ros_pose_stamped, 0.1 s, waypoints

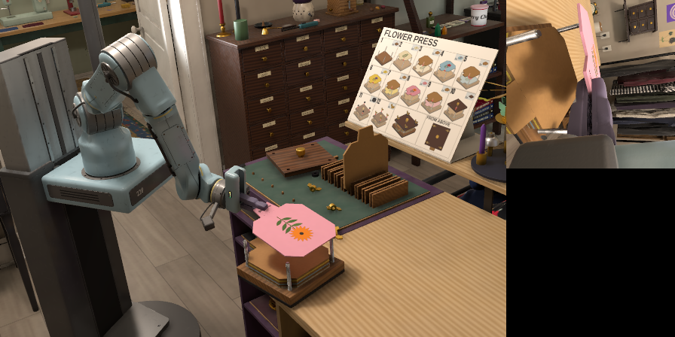R 607 -160 137, 98 -14 -16, 15 -9 98, 2. Base. Camera 1143 -1207 788, -42 80 -42, 90 42 -10
pose: {position: {x: 0.6072, y: -0.1597, z: 0.1367}, orientation: {x: 0.594, y: 0.479, z: 0.440, w: 0.474}}
gripper: {position: 0.0017}
base: {forward: 0.0000, left: 0.0000, turn_left: 0.000}

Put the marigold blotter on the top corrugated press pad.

pose: {position: {x: 0.5920, y: -0.1609, z: 0.1289}, orientation: {x: 0.575, y: 0.478, z: 0.444, w: 0.494}}
gripper: {position: 0.0000}
base: {forward: -0.0002, left: -0.0003, turn_left: 0.000}
